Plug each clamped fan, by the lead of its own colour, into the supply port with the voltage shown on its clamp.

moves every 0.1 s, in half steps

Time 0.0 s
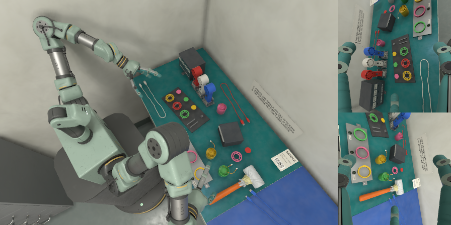C562 R515693276534561572593466485142t500418647i571541647m429541647e488614288 L458692396569568474445525420142t500582647i571459647m429459647e353628427

R498498500 L498498498
hold
R492498499499498506500
R486500497497496514500
R476500496494494523500
R467500492490490533500
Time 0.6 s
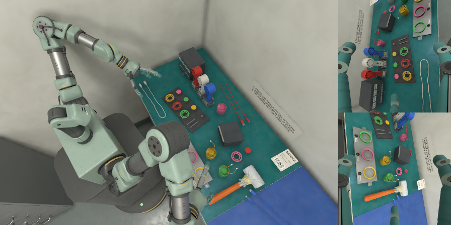C562 R512694276527565571596474488142t500418647i571541647m429541647e488614289 L458692395569568473445524420142t500582647i571459647m429459647e353628427

R456498488486490544500
R447496480479490557500
R439492470471492566500e504514544
R433484459462494574500e504516545
R429472446453496579500e501516549
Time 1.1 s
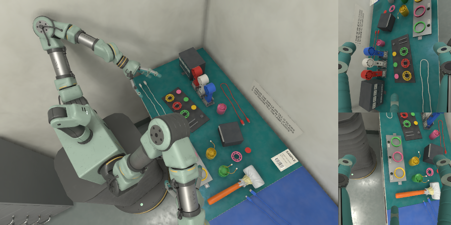C562 R500693270491581558599514495142t500418647i571541647m429541647e489616296 L458692395569568473445524420142t500582647i571459647m429459647e353628427

R427456435442502581500e504520554
R430440428430506580500e504524556
R437422425420510578500e503526560
R445404426413514573500e503528558
R456390431408516566500e502528555 L498498500
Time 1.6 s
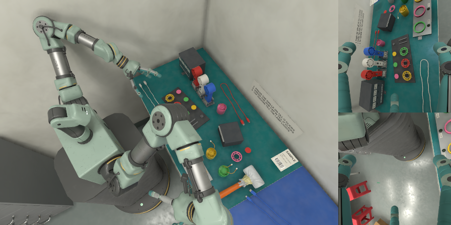C562 R486679255447583516577556469142t500418647i571541647m429541647e489621307 L458692396569568473445524420142t500582647i571459647m429459647e353628427

R467378439406516557500e500528553
R475374450405514551500e501528549
R485374462409514542500e500528545
R490382476416512533500e500526541
R497394485426510525500e500522533
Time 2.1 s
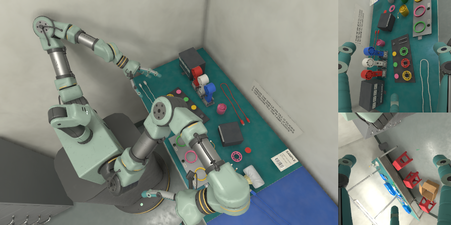C562 R482656245424562479556545431142t500418647i571541647m429541647e489625316 L458692396569568473445524420142t500582647i571459647m429459647e353628427

R499412494439506519500e501520529
R501432496455504514500e500516520
R500454498470502511500e501512515
R500476498
hold
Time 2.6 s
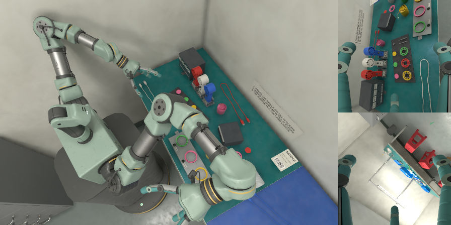C562 R482642245418544464550526418142t500418647i571541647m429541647e488628320 L458692396569568473445524420142t500582647i571459647m429459647e353629427

hold
R498498498500500500500
hold
hold
hold
hold
R497498495
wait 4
R496498497
hold
